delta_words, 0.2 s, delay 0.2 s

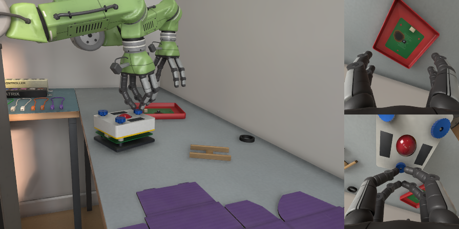R -80 170 743, 10 98 17, -86 0 50, 9, tips 16 -12 146, 18 13 145, -18 6 144, -18 -7 144. L -16 144 1033, 0 100 0, -70 0 72, 126, tips 18 73 147, 18 -73 147, -18 -73 147, -18 73 147. Base. Camera 270, 1 26 97, 100 -4 0

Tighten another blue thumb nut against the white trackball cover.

R left 23 up 21 near 6 ccw 19 open 9t503495501i500505502m500510502r500490502 L left 1 up 1 near 1 tipaway 0t500500500i500500500m500500500r500500500 B500500500
